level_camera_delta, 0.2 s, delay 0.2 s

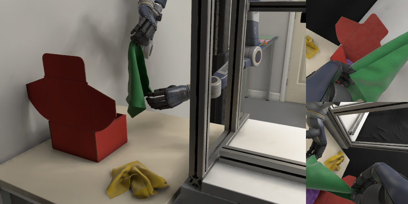R -67 176 1154, -61 70 -37, 63 14 -76, 0, tips 15 44 123, 21 57 125, 4 56 125, -12 51 122, -27 53 109. L -11 385 1165, -85 18 50, 51 -1 86, 49, tips 15 -15 124, 21 -79 125, 4 -79 125, -12 -79 121, -28 -81 109. Base. Camera 549, -1 34 94, 100 3 0

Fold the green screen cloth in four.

R500500500t502507498i499493498m500499499r500500500l500500500 L500500500500500500501t500501500i500500500m500500500r500499500l500499500 B500500500
